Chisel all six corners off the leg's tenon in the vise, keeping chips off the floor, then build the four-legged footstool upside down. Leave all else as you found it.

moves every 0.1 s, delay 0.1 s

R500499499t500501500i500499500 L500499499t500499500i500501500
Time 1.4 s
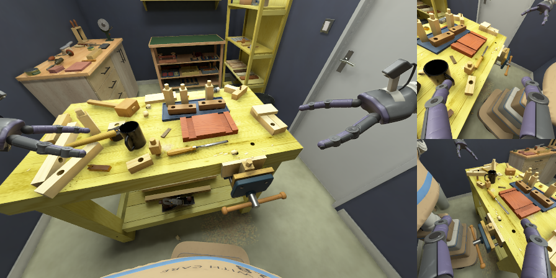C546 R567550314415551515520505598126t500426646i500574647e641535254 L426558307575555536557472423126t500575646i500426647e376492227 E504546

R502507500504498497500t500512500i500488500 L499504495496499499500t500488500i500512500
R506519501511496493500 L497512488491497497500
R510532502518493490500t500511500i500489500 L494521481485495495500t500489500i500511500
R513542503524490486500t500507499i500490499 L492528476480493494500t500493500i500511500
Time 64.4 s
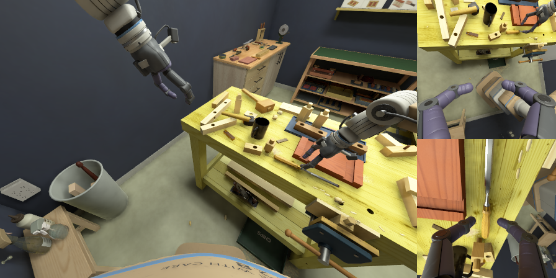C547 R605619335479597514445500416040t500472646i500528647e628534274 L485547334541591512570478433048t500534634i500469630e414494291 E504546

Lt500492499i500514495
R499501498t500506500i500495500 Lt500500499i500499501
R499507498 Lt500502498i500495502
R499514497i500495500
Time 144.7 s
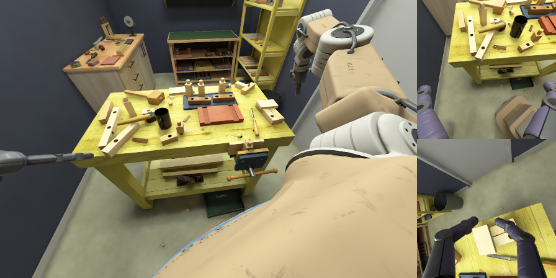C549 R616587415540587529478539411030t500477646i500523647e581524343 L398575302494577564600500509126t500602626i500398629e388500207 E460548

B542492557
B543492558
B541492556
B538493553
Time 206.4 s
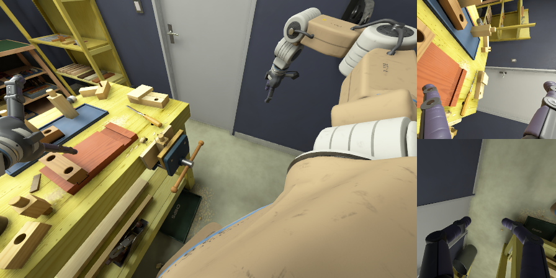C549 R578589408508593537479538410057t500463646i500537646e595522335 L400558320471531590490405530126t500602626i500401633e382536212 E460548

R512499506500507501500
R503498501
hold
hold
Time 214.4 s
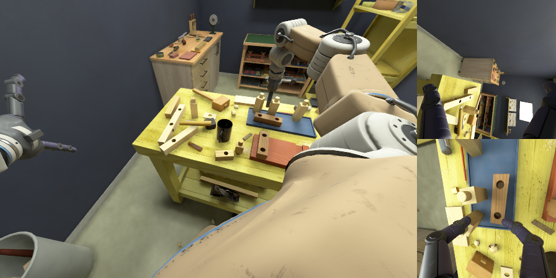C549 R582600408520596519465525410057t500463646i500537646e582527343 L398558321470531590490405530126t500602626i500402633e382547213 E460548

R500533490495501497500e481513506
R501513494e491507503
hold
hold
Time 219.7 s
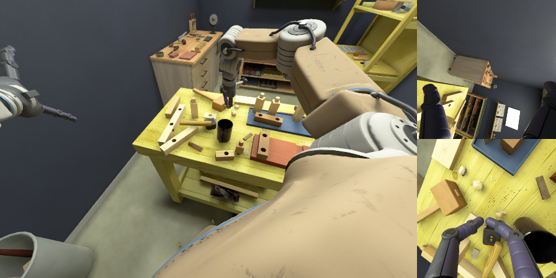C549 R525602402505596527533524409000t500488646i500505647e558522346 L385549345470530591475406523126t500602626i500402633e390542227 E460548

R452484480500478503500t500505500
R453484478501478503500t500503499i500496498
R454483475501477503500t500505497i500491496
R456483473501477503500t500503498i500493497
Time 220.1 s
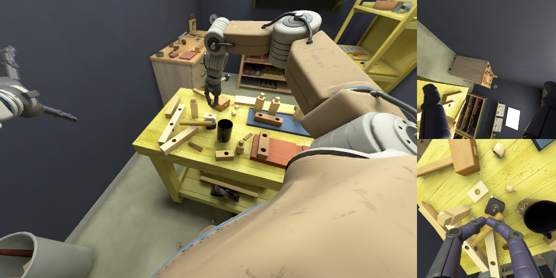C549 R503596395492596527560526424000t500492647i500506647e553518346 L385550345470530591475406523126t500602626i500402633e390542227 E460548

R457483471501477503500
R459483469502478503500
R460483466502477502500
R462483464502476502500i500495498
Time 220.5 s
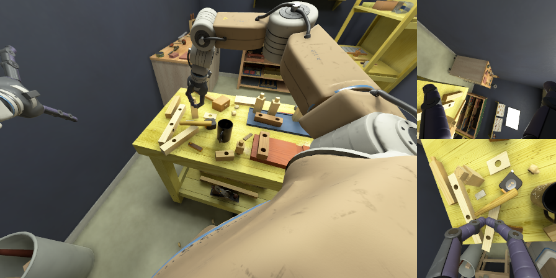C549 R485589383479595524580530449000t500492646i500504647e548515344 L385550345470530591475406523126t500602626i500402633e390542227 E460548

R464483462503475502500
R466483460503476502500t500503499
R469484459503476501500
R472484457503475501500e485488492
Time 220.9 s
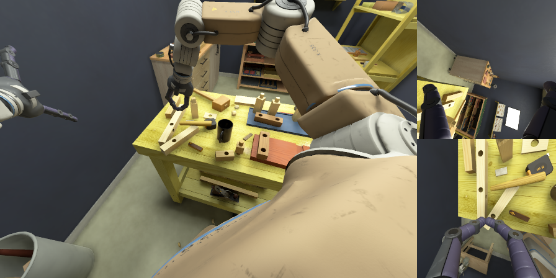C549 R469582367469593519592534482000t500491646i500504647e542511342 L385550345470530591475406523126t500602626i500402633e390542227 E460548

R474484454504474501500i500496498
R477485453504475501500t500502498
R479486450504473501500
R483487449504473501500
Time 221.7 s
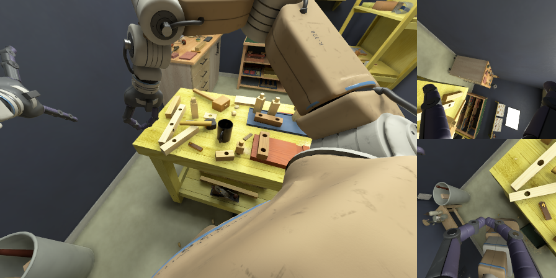C549 R450571327460592502576532557000t500491645i500504646e532502335 L385550345470530591475406523126t500602626i500402633e390542227 E460548

R498493458504478500500
R499495469503484500500
R500497484502492500500
R500498494500497500500
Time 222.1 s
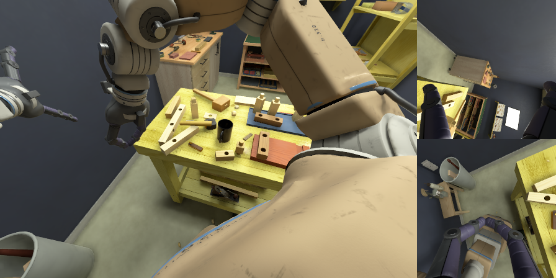C549 R449569309460592496553527580000t500491645i500504646e527498331 L385550345470530591475406523126t500602626i500402633e390542227 E460548

R501499499
Rt500502499
hold
hold
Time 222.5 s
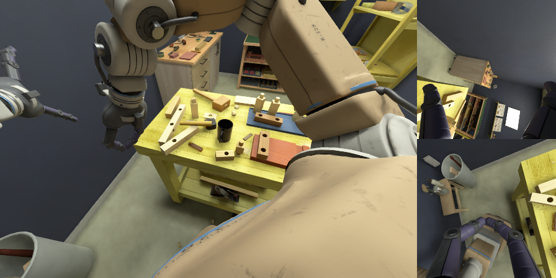C549 R448569307460592494551527582000t500491645i500504646e527498331 L385550345470530591475406523126t500602626i500402633e390542227 E460548

R502499500
L501498498
R502499500
hold
hold
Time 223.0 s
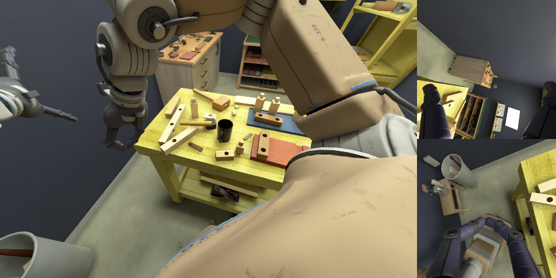C549 R449569308460592494551527582000t500491645i500504646e527498331 L385550345470530591475406523126t500602626i500402633e390542227 E460548

R508499511500507501500i500497498
R515499524499515501500t500496500i500505500
R523499536497522502500t500483501i500520502
R527500542496526502500t500478501i500531501
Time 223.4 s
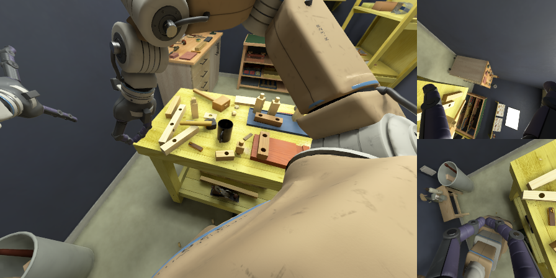C549 R452569315459591499562529573000t500489645i500506646e531499333 L385550345470530591475406523126t500602626i500402633e390542227 E460548

R530500546496528502500t500476500i500529500
R530500545497527502500
R532500543497527502500i500508499
R534501543497528502500t500498500
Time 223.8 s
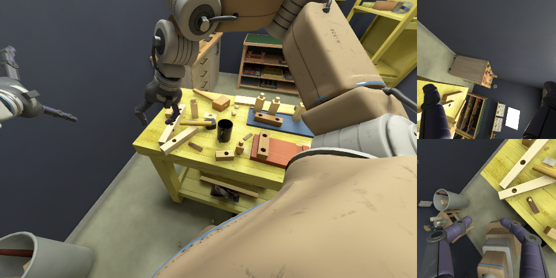C549 R465569335458590511584535541055t500463646i500535647e545502339 L385550345470530591475406523126t500602626i500402633e390542227 E460548

R534502541497527502500
R535502539497526502500t500501500e527500500
R537502539497526501500e526498498
R538502537497525501500e524503499
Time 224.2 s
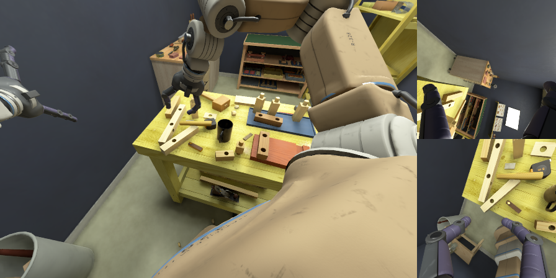C549 R480571353461589522592539503057t500463646i500536646e558505341 L385549345470530591475406523126t500602626i500402633e390542227 E460548

R539503536497525502500e523503498
R540503535497526502500e522503498
R541503534497526502500e520506499
R542504532498525501500
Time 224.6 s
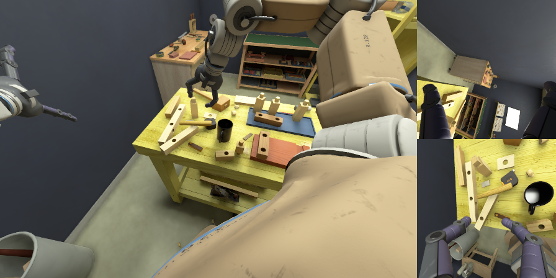C549 R497572370469590530585541467057t500463646i500536646e570506340 L385549345470530591475406523126t500602626i500402633e390542227 E460548

R543504530498524501500e516506498
R544505530497525501500e515502496
R544505528497525501500
R546505527498525501500
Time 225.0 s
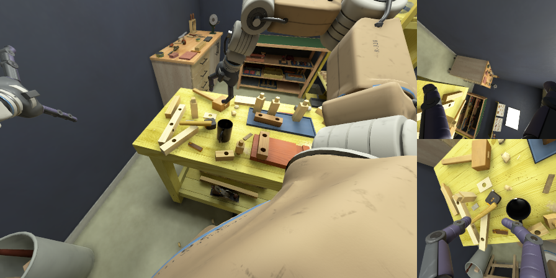C549 R515575384479591536566540437057t500463646i500536646e579508339 L385549345470530591475406523126t500602626i500402633e390542227 E460548

R548506525498525501500
R547506522498525501500
R548507522498525501500
R549507521498525501500
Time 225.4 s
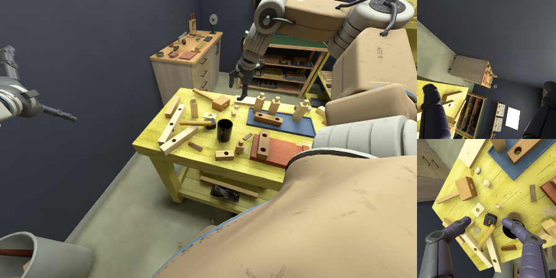C549 R536579395490592538538538416057t500463646i500536646e585513338 L385549345470530591475406523126t500602626i500402633e390542227 E460548

R549507519497525500500
R549507517497525500500e498500501
R550508515498525500500
R550508514499525500500
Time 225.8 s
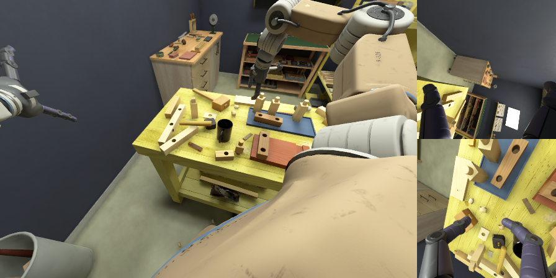C549 R557583404502594534504534406057t500463646i500536646e587515338 L385549345470530591475406523126t500602626i500402633e390542227 E460548

R551511512497526499500
R547515510496525498500
R534527503493520495500
R521539497491514492500
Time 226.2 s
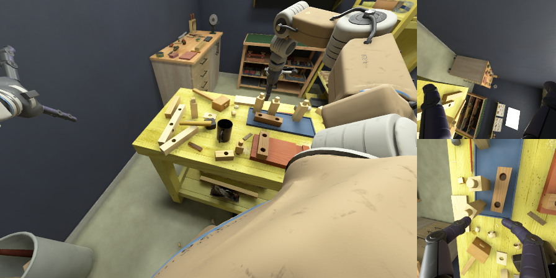C549 R579590409515596525469528409057t500463646i500536646e584517340 L384549345470530591475406523126t500602626i500402633e389542227 E460548

R509543494491508493500
R502541493494503495500
R500532494
R500521496
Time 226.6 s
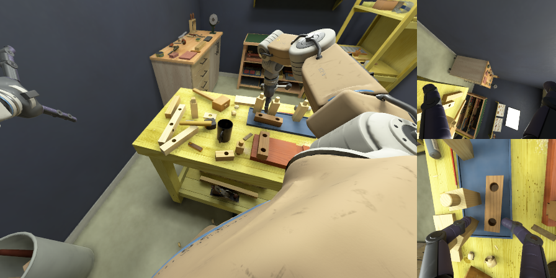C549 R583608407525596512462521410057t500463646i500536646e570527346 L385550345470530591475406523126t500602626i500402633e390542226 E460548

R500510496500500500500
R499502497
hold
hold
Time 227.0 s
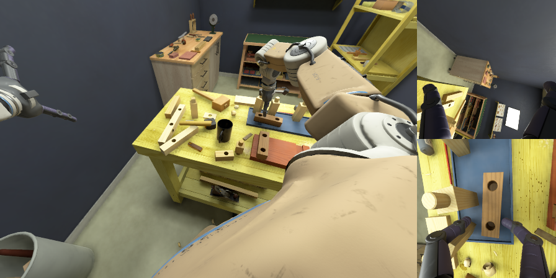C549 R583613407526596511462521410057t500463646i500536646e568531346 L385549345470530591475406523126t500602626i500402633e390542227 E460548

hold
hold
R500497496
R499497495
R499497495
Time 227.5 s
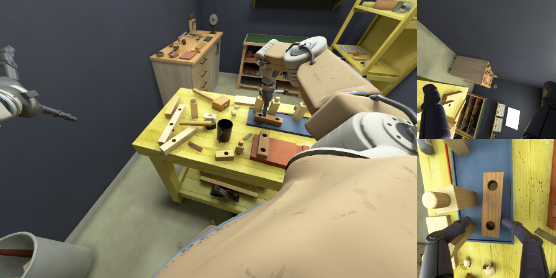C549 R583613407525596512462521410057t500463646i500536646e568531346 L385549345470530591475406523126t500602626i500402633e390542227 E460548

hold
hold
R500506495501500500500
R499514494
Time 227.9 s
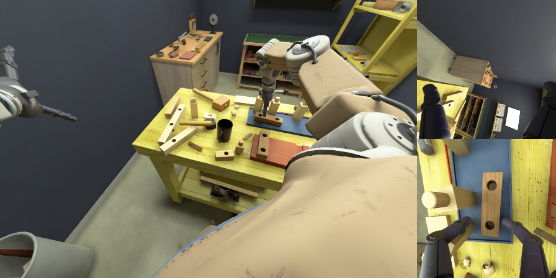C549 R583613407525596512462521410057t500463646i500536646e569531346 L385549345470530591475406523126t500602626i500402633e390542227 E460548

R500517494501500499500
R500516496501500499500
R499515497
R499513497
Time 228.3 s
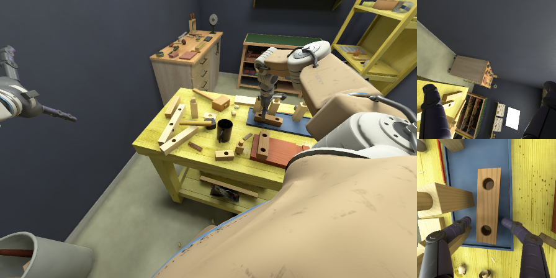C549 R583620406527596513463522410057t500463646i500536646e571534346 L385549345470530591475406523126t500602626i500402633e390542227 E460548

R500507497
hold
hold
hold
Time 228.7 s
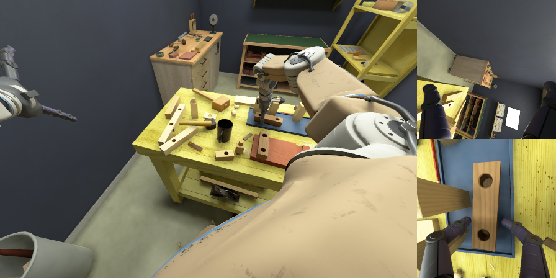C549 R582624405526596513463522410057t500463646i500536646e570536346 L385549345470530591475406523126t500602626i500402633e390542227 E460548

hold
Rt500505500i500495500
hold
Ri500495500
Rt500505500i500495500
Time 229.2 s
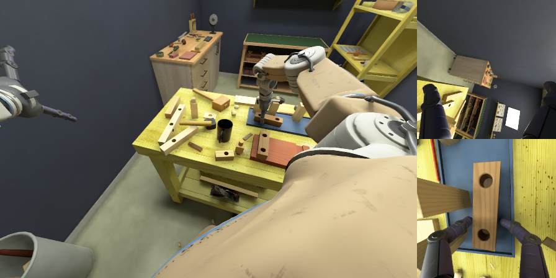C549 R582624405526596513463522410049t500467646i500533646e570536346 L385549345470530591475406523126t500602626i500402633e390542227 E460548

Ri500495500
Rt500499500i500495500
Rt500500501i500499500
Rt500511497i500485496
Rt500522493i500471489
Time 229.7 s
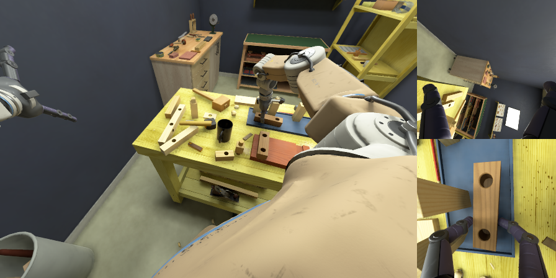C549 R582624405526596513463522410044t500468646i500529647e570536346 L385549345470530591475406523126t500602626i500402633e390542227 E460548

Rt500529489i500461482
Rt500526490
Rt500526490i500461482
hold
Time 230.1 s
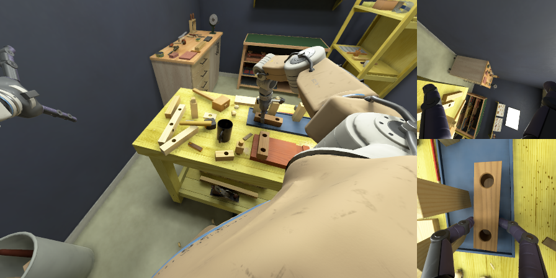C549 R582624405526596513463522410039t500473645i500528646e570536346 L385549345470530591475406523126t500602626i500402633e390542227 E460548

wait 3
R500491497 L502499497
R500483497 L504499497
R500469497 L503498497
R497457497500499500500
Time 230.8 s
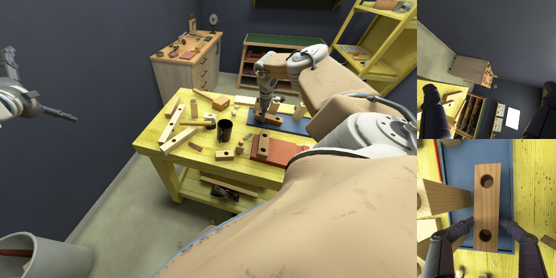C549 R582621405526596513463522410038t500473645i500528646e571534346 L385550344470530591475406523126t500602626i500402633e390542226 E460548

R485455498500495501500 L500498497
R471460499500489502500
R457471501500484503500
R449483502500480504500
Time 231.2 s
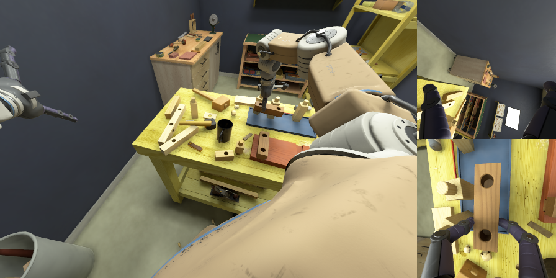C549 R576604406523596515470522407038t500473645i500528646e573525345 L386549344470530591475406523126t500602626i500402633e389542226 E460548

R445487502501479504500
R446487500501479504500
R446486497501478504500
R445486494501478504500
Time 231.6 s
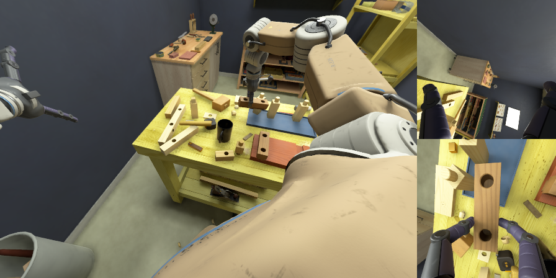C549 R553598408512597521497522402038t500473645i500528646e567520345 L386549344470530591475406523126t500602626i500402633e390542226 E460548

R447485492501478504500
R447484490501478504500
R448484487501478503500
R448484484501478503500
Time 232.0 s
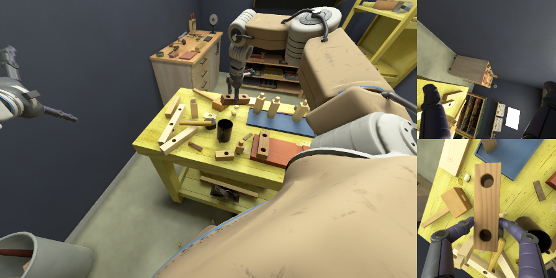C549 R530593406499597525528524407038t500473645i500528646e562517345 L386549344470530591475406523126t500602626i500402633e390542227 E460548

R449484481502477503500
R451483479502477502500
R452483476502477502500
R453484473502477502500
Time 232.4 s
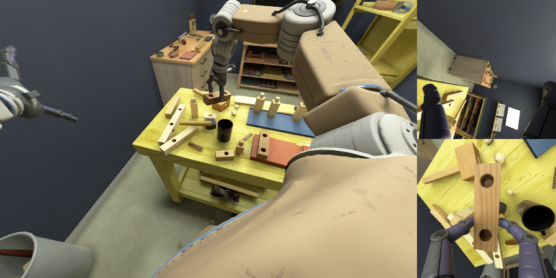C549 R507586399487596525557527422038t500473645i500528646e555513344 L386549344470530591475406523126t500602626i500402633e390542227 E460548

R454484470502476502500
R455483468502476501500
R458484466503476501500
R459485463503476501500
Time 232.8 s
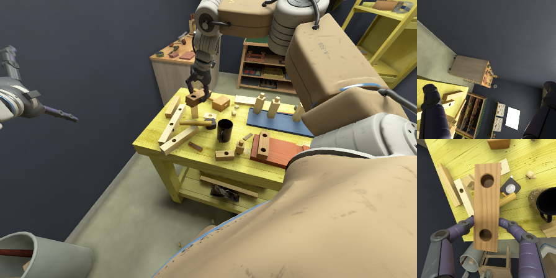C549 R487580387477595521579531447038t500473645i500528646e548510343 L386549344470530591475406523126t500602626i500402633e390542227 E460548

R462485460503476501500
R463485457503475501500
R466486455503474500500
R469488454503474500500
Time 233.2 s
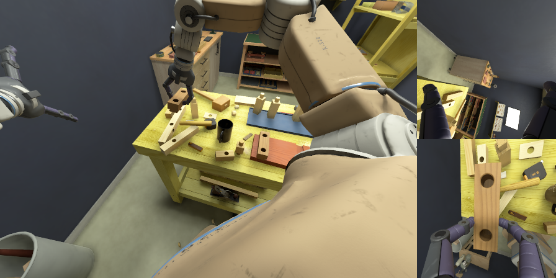C549 R470574371469594516592533481038t500473645i500528646e542506340 L386549344470530591475406523126t500602626i500402633e390542227 E460548

R473489453503474500500e482490490
R476490450503474499500e482490489
R479491448504473499500e482491489
R482492447504473499500e483491488
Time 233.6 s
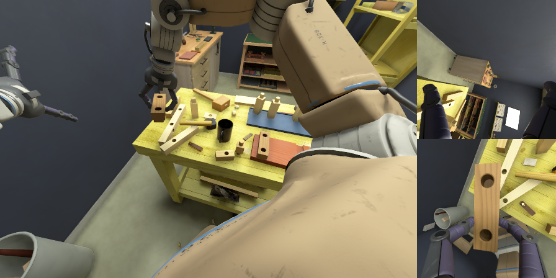C549 R457570350466594508593532520038t500473645i500528646e536501336 L386549344470530591475406523126t500602626i500402633e390542227 E460548

R486494446504473499500
R489496445503472498500
R493496444503471498500
R496498445504472498500
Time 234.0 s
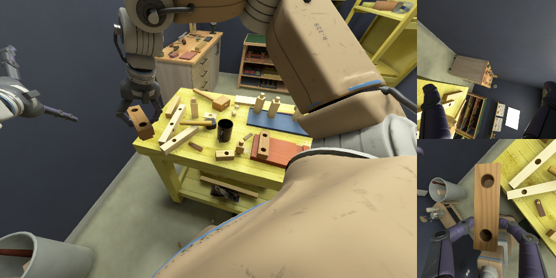C549 R451568328466594500577528557038t500473645i500528646e529497331 L386549344470530591475406523126t500602626i500402633e390542227 E460548

R498499455503477498500
R499498468502484498500
R500498483501492499500
hold
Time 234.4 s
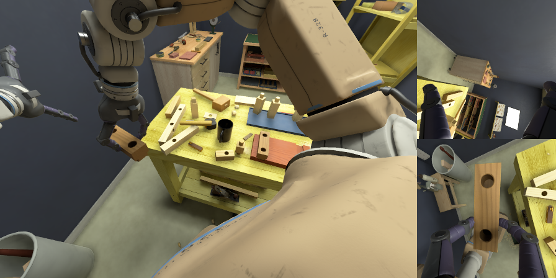C549 R449568308471595493554522581038t500473645i500528646e523494326 L386549345470530591475406522126t500602626i500402633e390542227 E460548

hold
hold
hold
hold
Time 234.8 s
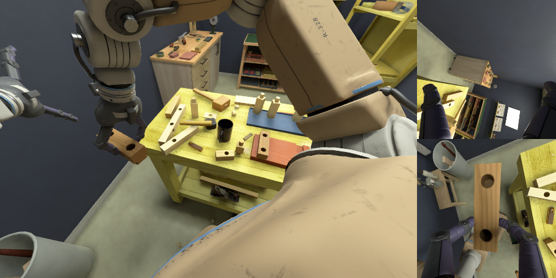C549 R449568307471596493552522582038t500473645i500528646e523494325 L386549345470530591475406523126t500602626i500402633e390542227 E460548

hold
R502499501
hold
hold
hold
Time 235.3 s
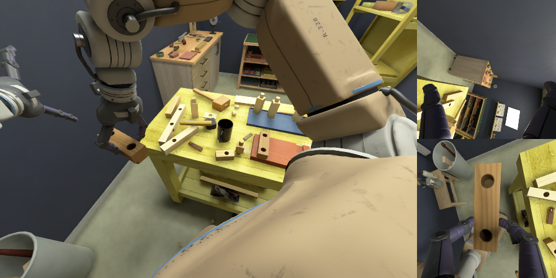C549 R449568308471596493553522582038t500473645i500528646e523494325 L386549345470530591475406523126t500602626i500402633e390542227 E460548

B500500499
B497502490
B493504476
B490506461
B487508449
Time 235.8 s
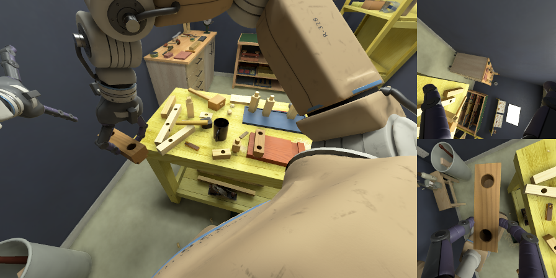C549 R449568307471596493553522582038t500473645i500528646e522494326 L386549344470530591475406523126t500602626i500402633e391542226 E460548

B483510438
B481511431
B481512426
B481512427
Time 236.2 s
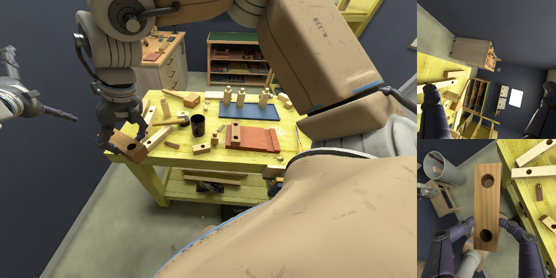C549 R449568307471595493553522582038t500473645i500528646e520494327 L386549344470530591475406523126t500602626i500402633e390542225 E460548

B482511432
B484510439
Rt500525491i500460481 B486508447
B489506460
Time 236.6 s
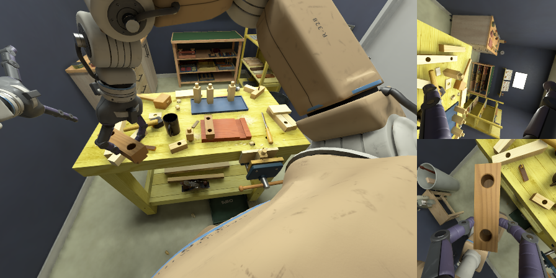C549 R449568308471595493553522582038t500473645i500528646e521494327 L386549345470530591475406523126t500602626i500402633e390542226 E460548

B493504476
B498502489
B501499489
B504496478
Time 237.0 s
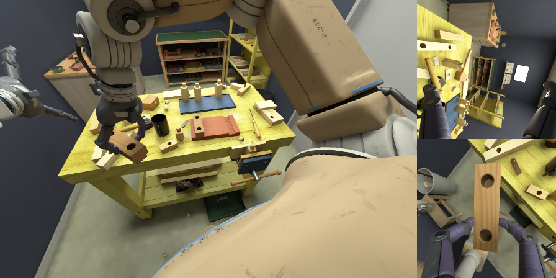C549 R449568308471595493553522582038t500473645i500528646e522494326 L386549345470530591475406522126t500602626i500402633e390542227 E460548

B506493463
B508491450
B509489439
B510489432
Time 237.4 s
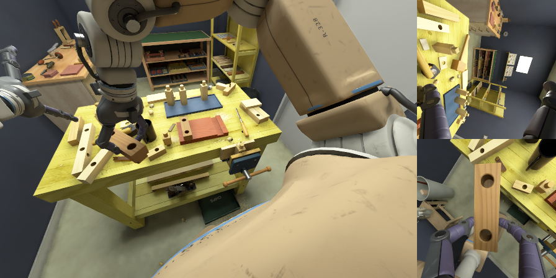C549 R449568308471596493553522582038t500473645i500528646e521494325 L386549345470530591475406523126t500602626i500402633e391542224 E460548

B510488427
B510487428
B510488431
B509490439
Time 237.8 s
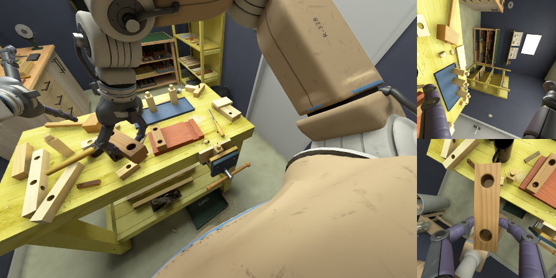C549 R449568307471596493553522582038t500473645i500528646e521494325 L386549345470530591475406523126t500602626i500402633e391542223 E460548

B507491449
B505493462
B504496476
hold
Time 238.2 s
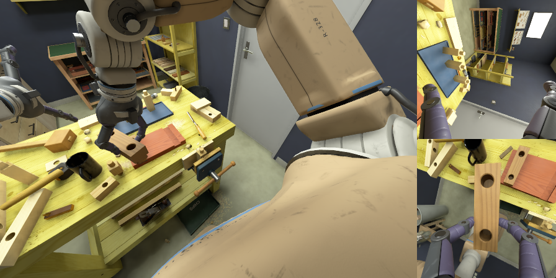C549 R449568307471595493552522582038t500473645i500528646e522494325 L386549344470530591475406523126t500602626i500402633e390542225 E460548

B500500498
B500500498
B501499496
B501499495
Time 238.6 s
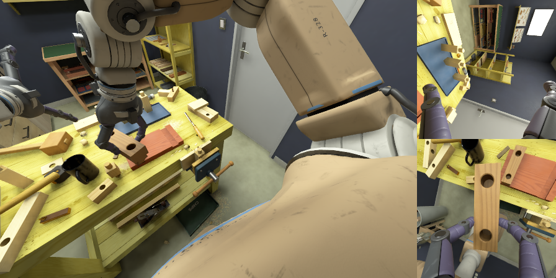C549 R449568308471596493553522582038t500473645i500528646e523494326 L386549345470530591475406522126t500602626i500402633e391542227 E460548

B501499493
B501498491
B502498489
B502498488
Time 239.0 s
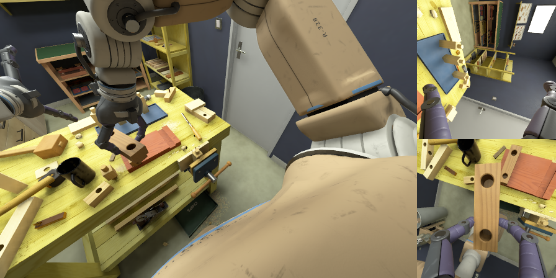C549 R449568308471596493553522582038t500473645i500528646e523494325 L386549345470530591475406523126t500602626i500402633e390542227 E460548

B502498487
B502498485
B502498484
B502497484
